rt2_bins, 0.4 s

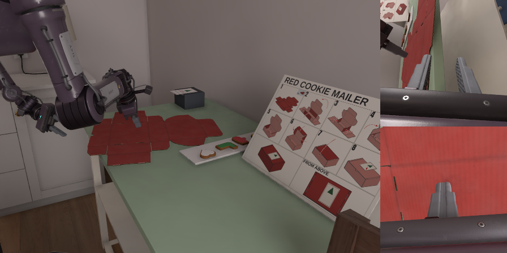R 494 -49 41, 40 7 -91, -64 -70 -33, 0. L 320 183 19, 16 -93 -33, -30 27 -91, 36. Base. Camera -273 -909 475, 73 57 -37, 62 -79 0

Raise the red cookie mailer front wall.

0 121 133 105 129 127 128 252 124 121 117 118 116 128 172 128 128 128
